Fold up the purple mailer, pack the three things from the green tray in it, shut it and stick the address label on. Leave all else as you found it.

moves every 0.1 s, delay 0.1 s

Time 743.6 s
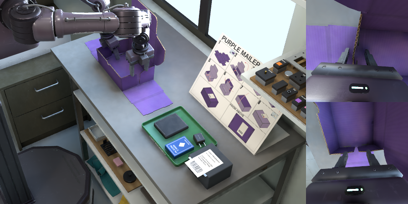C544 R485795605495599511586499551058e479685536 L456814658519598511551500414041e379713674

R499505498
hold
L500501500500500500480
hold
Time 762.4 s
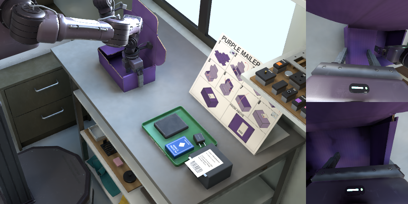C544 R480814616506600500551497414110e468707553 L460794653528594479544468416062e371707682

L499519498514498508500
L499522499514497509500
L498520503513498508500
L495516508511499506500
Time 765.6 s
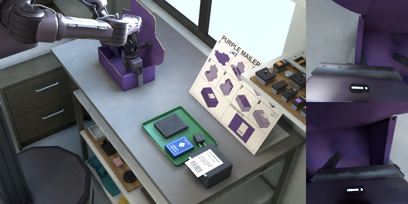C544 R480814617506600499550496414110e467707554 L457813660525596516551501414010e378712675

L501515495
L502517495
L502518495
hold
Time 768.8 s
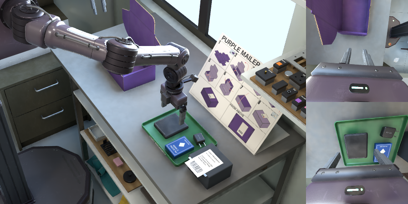C544 R520797542500600500556500417107e475689497 L440763672515595473414500449036e356684691

hold
hold
hold
R499500500
hold
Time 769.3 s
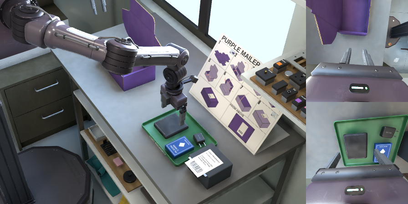C544 R520797542500600500556500417107e475689497 L440763672515595474414500449036e356684691

hold
R497498500
L497500500
hold
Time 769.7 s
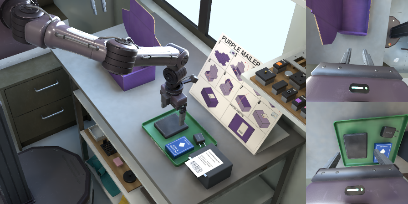C544 R520797542500600500556500417107e475689497 L440763672515595474414500449036e356684691

R498499499
L499499499
hold
R498504500
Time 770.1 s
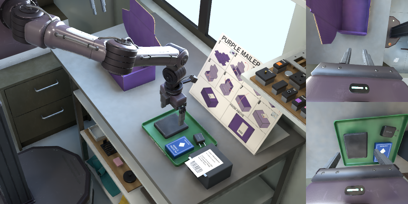C544 R520797542500600500556500417107e475689496 L439763672515595474414500449036e355684691

R498516499501501500500
R498528499
R499534500
R499531500500500500460
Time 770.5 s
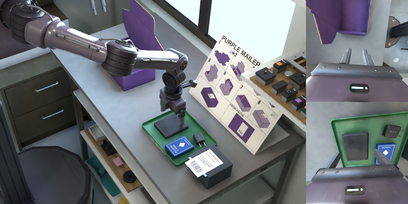C544 R519804542500600501555501417107e475693498 L439763672515595474414500449036e355684691

R499518500500500500460
R499507500500500500460
hold
hold
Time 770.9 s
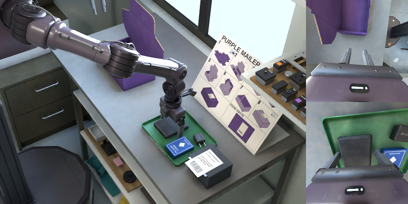C544 R520813542499600500555501416107e475698503 L439763672515595474414500449036e355684691

R499499499500500499460
R499499499500500499490
R499499500500500500490
R499499500500500500490
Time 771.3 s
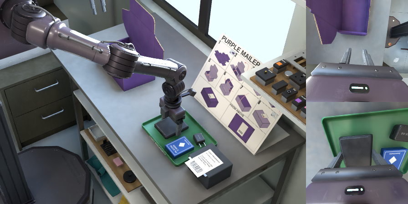C544 R519813542500600500555500417088e475698502 L439763672515595474414500449036e355684691

R499499500500500500490
hold
hold
R498486500
R498471501500499500500e502484493
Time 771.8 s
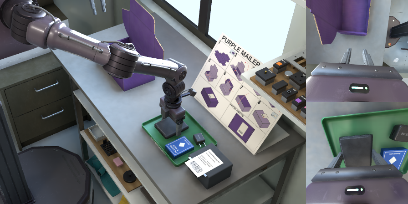C544 R519813542499600500555501417088e475698503 L439763672515595474414500449036e355684691

R494458508500493500500e502476492
R486453519500485500500
R477463532500475500500
R470477543499468500500
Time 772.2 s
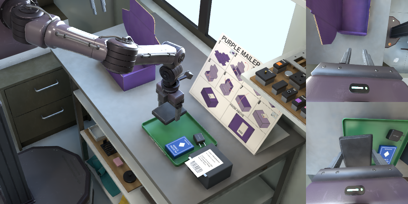C544 R516795548500600501568501427088e475689498 L439763672515595474414500449036e355684691

R468484549499466500500
R468486550500466500500e509494531
R467487550500466500500e508493535
R467488550500466500500e507493541
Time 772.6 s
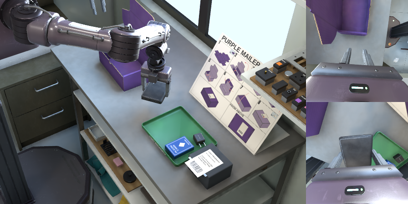C544 R504789567500600500594500465088e478685506 L439763672515595474414500449036e356685691

R469492551500465501500
R471495552500465500500
R472498553501466500500
R473499554501468500500
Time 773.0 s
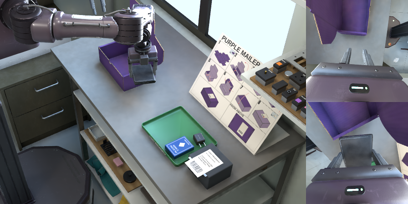C544 R489786593500600500597500525088e480683525 L439763672515595474414500449036e355684691

R473499553500478500500
R474500552500489500500e485504555 L499499499
R478502543501496500500e485504547
R485503533
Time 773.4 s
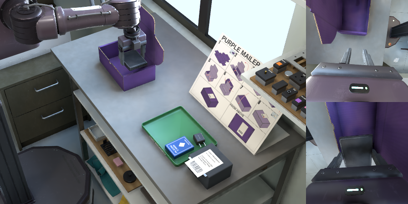C544 R477786617499600499586501551088e476684548 L439763672515595474414500449036e355685691

R492507522
R496510512
R499506504
R500501500
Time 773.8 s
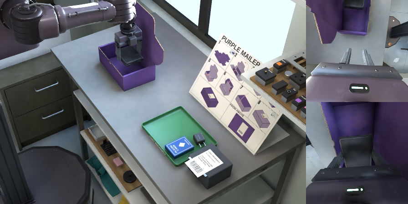C544 R474790626499600500586501551088e470687559 L439763672515595474414500449036e355685691

hold
hold
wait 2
R500499497
hold
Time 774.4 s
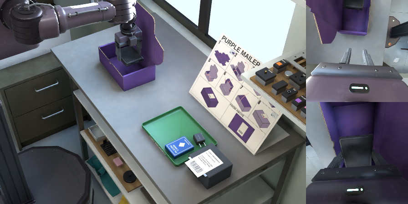C544 R474790626499600500586500551088e470687559 L439763672515595474414500449036e355685691

hold
R500499498
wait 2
R500517498
R500535498499500499500
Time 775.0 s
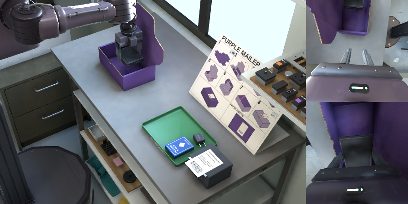C544 R474790626499600500586500551088e470687559 L439763672515595474414500449036e355685691

R499542499
R500539499
R499532498
R499522498501499499513
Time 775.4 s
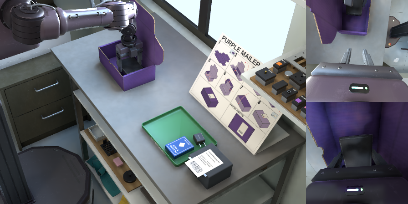C544 R474807626500600499586501551088e465698563 L439763673515595474414500449036e355685691

R500512498
R500505498
hold
hold
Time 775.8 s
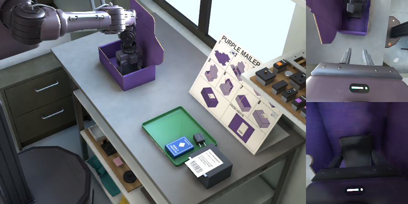C544 R474814625500600500585500552088e463702565 L439763672515595474414500449036e355685691

R500500499
hold
R499499498
hold
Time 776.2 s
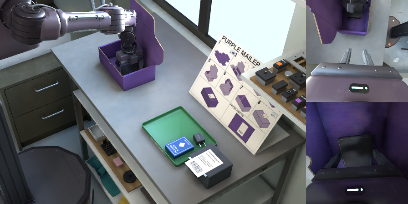C544 R475814626501600499585500552101e463702565 L439763673515595474414500449036e355685691

hold
hold
R499482498
R499463498e511476494
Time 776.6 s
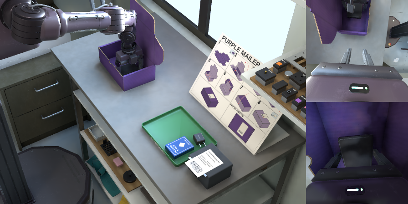C544 R474813625501600499585500552101e463702565 L439763672515595474414500449036e355685691

R499448496e515467490
R500442491e516465484
R509450475
R518465457500501501500
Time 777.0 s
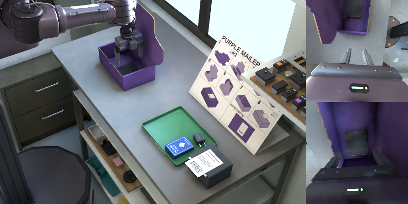C544 R475790623501600500585499552101e470689558 L439763672515595473414500449036e355684691

R524482444500505501500
R526494440500511501494
R526500438499518501500e509497450
R526500439499524500490e504496450
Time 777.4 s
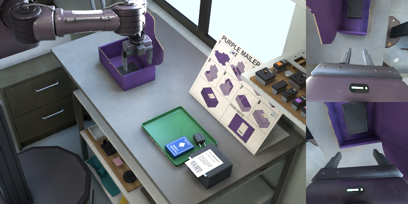C544 R484784602500600500590500544101e479682535 L439763672515595474414500449036e356684691

R527500441500527500500
R527501440500528500496
R527502439500528500500
R528502440500528500500
